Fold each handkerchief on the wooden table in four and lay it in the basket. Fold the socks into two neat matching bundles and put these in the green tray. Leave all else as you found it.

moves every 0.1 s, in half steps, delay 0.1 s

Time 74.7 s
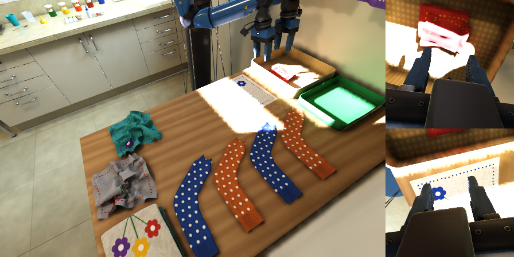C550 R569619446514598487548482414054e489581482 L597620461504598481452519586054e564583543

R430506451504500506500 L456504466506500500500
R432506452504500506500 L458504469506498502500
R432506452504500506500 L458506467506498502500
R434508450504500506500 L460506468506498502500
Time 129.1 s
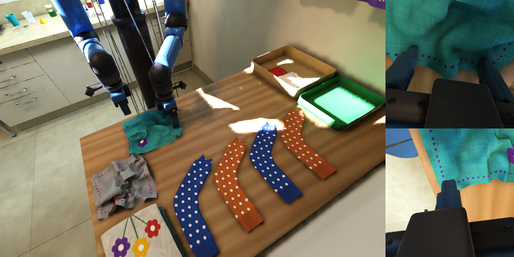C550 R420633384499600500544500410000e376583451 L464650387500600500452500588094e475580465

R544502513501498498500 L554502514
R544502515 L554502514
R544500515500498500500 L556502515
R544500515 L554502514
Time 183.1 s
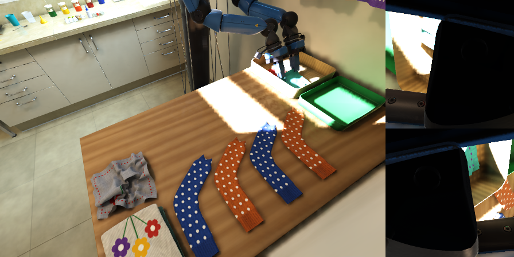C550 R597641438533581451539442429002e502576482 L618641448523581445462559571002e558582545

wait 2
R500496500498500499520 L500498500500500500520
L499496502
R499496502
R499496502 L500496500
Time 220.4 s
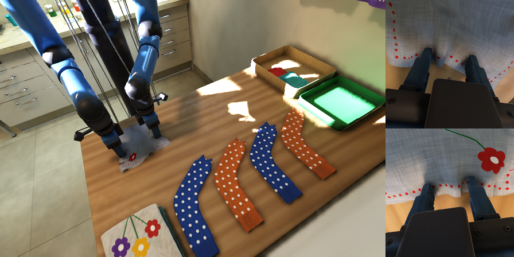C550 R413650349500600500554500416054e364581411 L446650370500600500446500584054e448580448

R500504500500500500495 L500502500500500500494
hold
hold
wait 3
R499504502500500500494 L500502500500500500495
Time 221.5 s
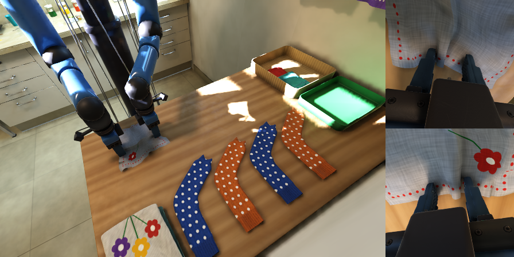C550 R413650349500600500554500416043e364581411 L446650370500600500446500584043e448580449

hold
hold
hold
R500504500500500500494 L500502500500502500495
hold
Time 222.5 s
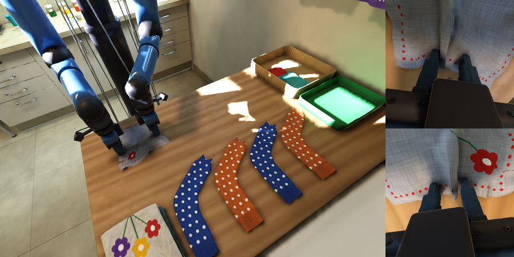C550 R413650349500600500554500416028e364581411 L446650370500600500446500584028e448580449

R499504502500500500495 L501502498500500500495
hold
hold
R500504500500500500495 L500502500500500500495
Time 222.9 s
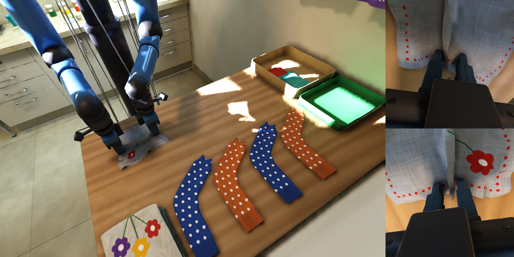C550 R413650349500600500554500416023e364581411 L446650370500600500445500584023e448580449

hold
hold
hold
R498504499500500500496 L500502500500502500496
hold
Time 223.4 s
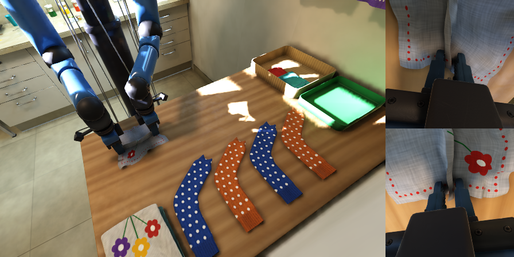C550 R413650349500600500554500416019e364581411 L446650370500600500445500584019e448580449

hold
R499504502
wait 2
R499500502 L502500501
R499498502500500500493 L502498501500500500493
R500498500500500500493 L500496500500500500493
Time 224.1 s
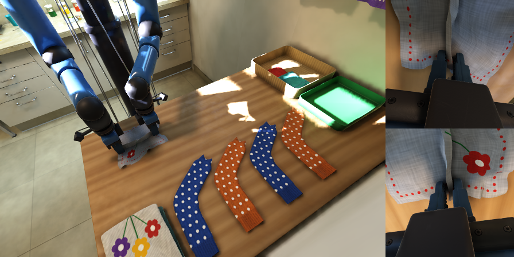C550 R413650349500600500554500416015e364581411 L446650370500600500446500584015e448580449

R500498500500500500493 L500498500500500500493
hold
R500500500500500500488
L500498500500500500495
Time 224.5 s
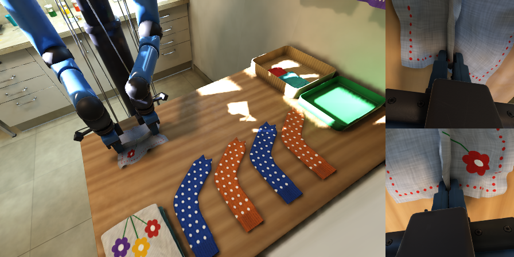C550 R413650349500600500554500416005e364581411 L446650370500600500446500584005e448580449

hold
hold
hold
hold
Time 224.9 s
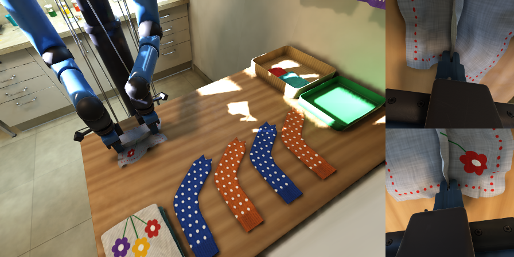C550 R413650349500600500554500416002e364581411 L446650370500600500446500584002e448580449

R496492499 L502494501
R492486497500502500500 L505486504
R491480497 L509478505500502500500
R489472496500504500500 L513472504500504500500
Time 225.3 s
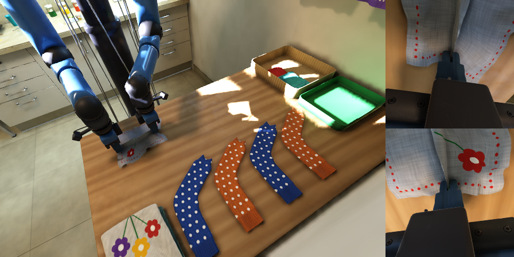C550 R412649348500600500554500416002e364581411 L446648370500600500446500584002e448580449

R487464496500506500500 L514466503500506500500
R486458497500508500500 L515460501500508500500
R485454499499512502500 L515454494500512500500
R487454502501516503500 L515452488501514498500
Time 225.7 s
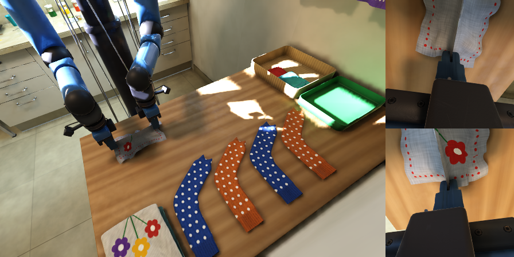C550 R410641347501600500550499414002e362581412 L449641370500600499450500586002e449580451

R488456504502518501500 L514456484501518498500
R490460505500518500500 L511460479500520500500
R491462503498522499500 L511462472500522500500
R491462501498524499500 L509462467500522500500
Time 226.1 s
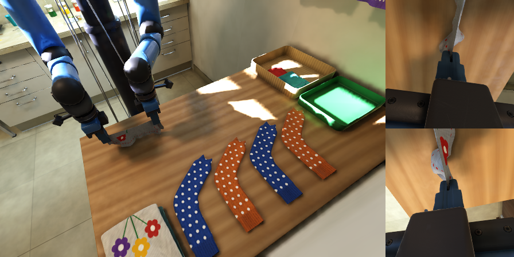C550 R407631348500600500539500408002e361582413 L452631367500600499462501592002e450579447

R491464501498524499500 L509464461498524499500
R492468499498526499500 L508466456496526499500
R494472500496528501500 L505472453496528499500
R496476501496528501500 L503476453494528498500
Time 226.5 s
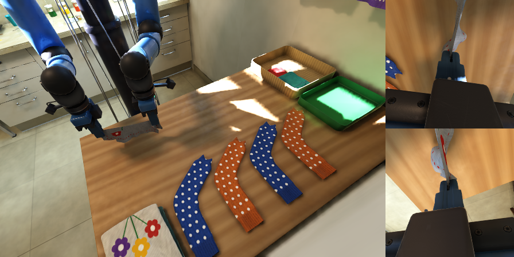C550 R405623348501600498520498402002e360582414 L454623358500600498479502598002e451576439

R496486501496528501500 L501484452494528498500
R495494503496528501500 L499492453494528500500
R495498503496528501500 L494496454494528500500
R495500503494528500500 L493498453494528500500
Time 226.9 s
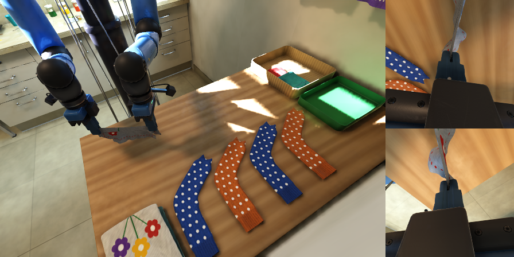C550 R404620349500600494499494400002e360582415 L455620348500600494501506600002e451572430

R495500503494528500500 L489500452494528500500
R496502501493528502500 L486502453493528502500
R496502499493524502500 L486502459493524502500
R496502499496520501500 L486502466493520502500
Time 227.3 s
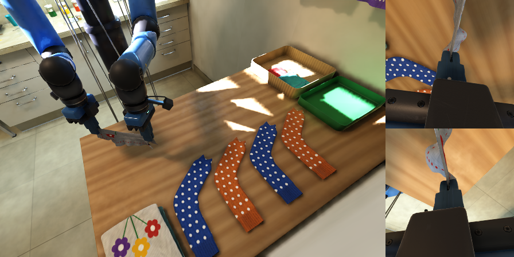C550 R403620349497599490477489403002e359582417 L452620337498600490523510597002e451568423

R497502501497516501500 L489502475496516501500
R497502501497512501500 L493500483496512501500
L497500491
L499500497
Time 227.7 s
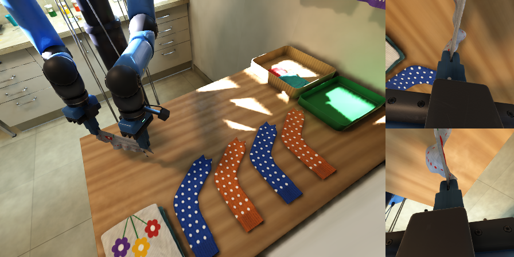C550 R403620349495599487465487407002e358582418 L450620331495599487535514593002e450565419

hold
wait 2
R500500500
R503500499 L497500501
R505500497 L495500503
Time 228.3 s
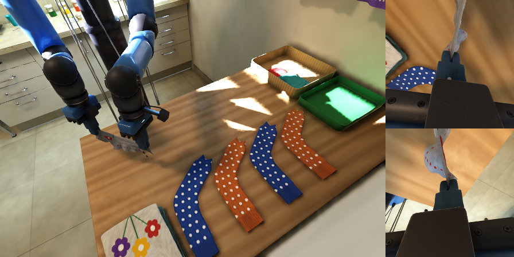C550 R402620349495599487465486407002e358582418 L450620331495599487535514593002e450565418

R507500498 L492500504
R507500498 L492500504
hold
hold
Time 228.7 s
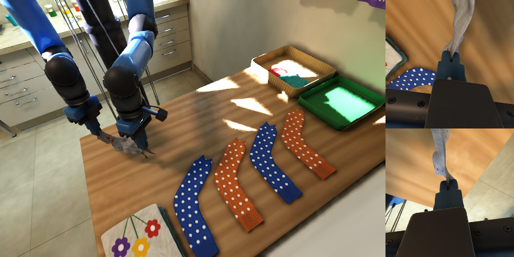C550 R404621348495599487465486407002e359582417 L448621331495599487535514593002e450565419

R502498501
hold
hold
hold
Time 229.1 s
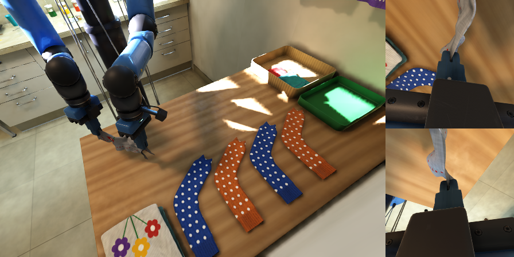C550 R404621348495599487465486407002e359582417 L448621331495599487535514593002e450565419

hold
hold
hold
R496500488497500501500 L495500490
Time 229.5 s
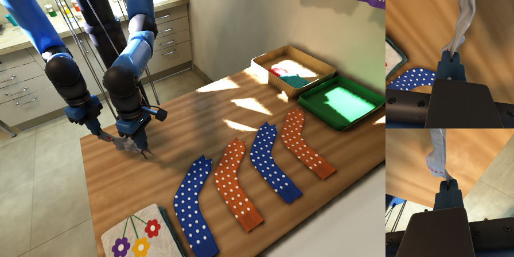C550 R404621348495599487465486407002e359582417 L448621331495599487535514593002e450565419

R490502473495500503500 L489500477497500501500
R487504464493500502500 L484502465493500502500
R487506462493500502500 L484506461491500503500
R489510469491500503500 L487510470491500503500
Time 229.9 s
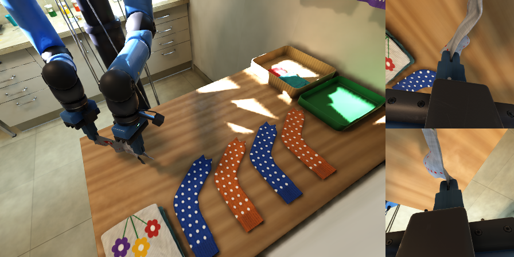C550 R402621342494598484465483408002e360582415 L446621326494598484535517592002e449563416

R493516483488500504500 L491514482490500505500
R501526504488500504500 L501526504488500504500
R509532524488502504500 L509534524486500504500
R513530536488500504500 L513530536488502504500
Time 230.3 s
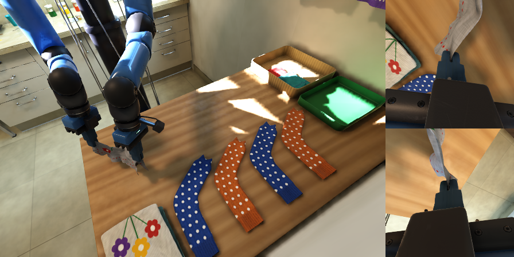C550 R401626340491597476466474410002e359582416 L445626324491597476534525591002e449563416

R514526539488500504500 L514524539490502505500
R516520541491500503500 L516522541490500505500
R515518543493500502500 L516520541491500503500
R515518543491500503500 L515518543491500503500
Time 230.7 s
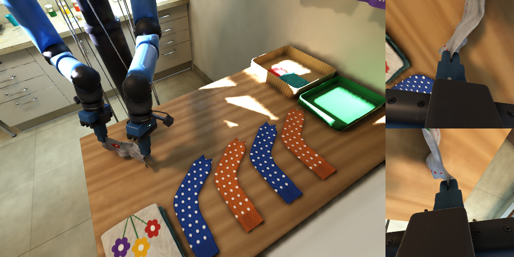C550 R405631349488594468467466412002e356583423 L448631333488594468533534588002e451572429

R516518541491500503500 L517518544491500503500
R517520544491500503500 L518518542490500505500
R516520541491500503500 L516520539488500504500
R514520541488500504500 L514522541488500504500
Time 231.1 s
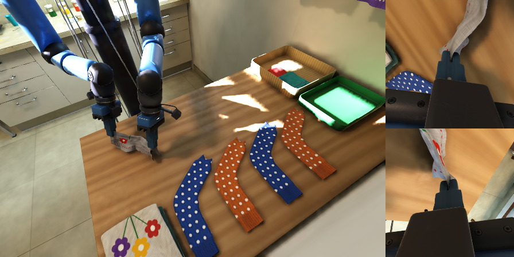C550 R408636358485591461468458415002e352583427 L452635342485591461532542585002e452578442

R514522539488500504500 L514522539488500504500
R514524539490500505500 L516524539488500504500
R514524539491500503500 L516524539488500504500
R514524539491500503500 L514526539491500503500
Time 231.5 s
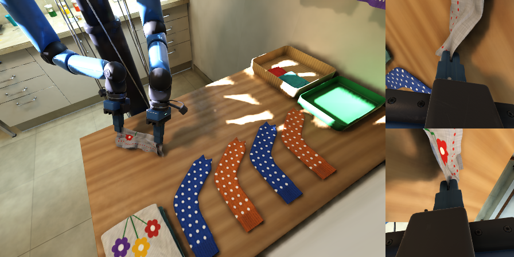C550 R411641367482587454469450419002e350583428 L455641350482587453531550581002e452581455

R513524536490500505500 L514524534491500503500
R511522531491500503500 L511522529491500503500
R509518524493500502500 L511518525491498503500
R507514517495500503500 L506514519
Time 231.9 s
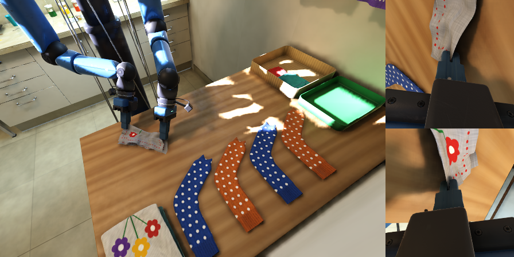C550 R414646374480582447471443423002e350583427 L458646358480582447529557577002e451583464

R504510512 L504510512496500501500
R502504507 L502506507
hold
R500500500498500499500
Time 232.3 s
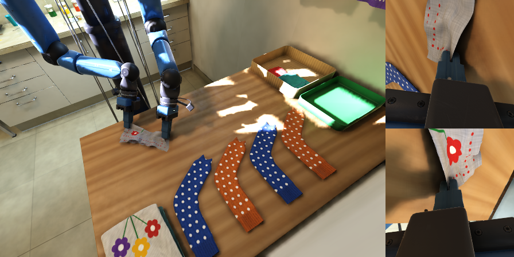C550 R415648377479581446471442424002e351583427 L459648360480581445529559576002e450583468

hold
hold
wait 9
R500498500500500500522 L500498500500500500522
L501498498
